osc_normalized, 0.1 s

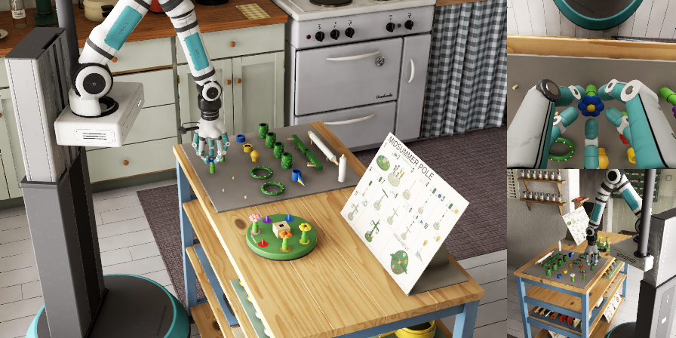R 395 153 872, -1 0 -100, 46 89 0, 37, tips 0 -26 147, 25 -8 146, 16 22 147, -16 21 147, -25 -8 147. Base. Camera 740 -1981 2073, -8 86 -50, 100 9 -1

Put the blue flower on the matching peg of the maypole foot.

[0.000, 0.000, -0.007, 0.000, 0.000, 0.000, 0.62, 0.000, 0.007, -0.006, -0.009, 0.006, -0.005, -0.008, -0.013, -0.005, 0.011, -0.015, -0.005, 0.015, 0.002, -0.005, 0.000, 0.000, 0.000]
